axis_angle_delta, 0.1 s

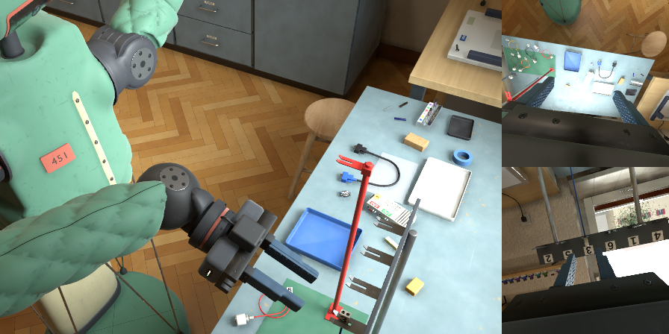R 752 -118 537, 94 8 -35, -8 100 0, 36. L 502 450 669, 0 0 -100, 0 100 0, 110. Camera 881 -430 1085, -39 59 -71, 84 54 0

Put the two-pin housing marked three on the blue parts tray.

right position: 2.0 0.3 -0.7
left position: 0.0 0.0 0.0; rotation: 0.72 -0.69 0.03 0.1
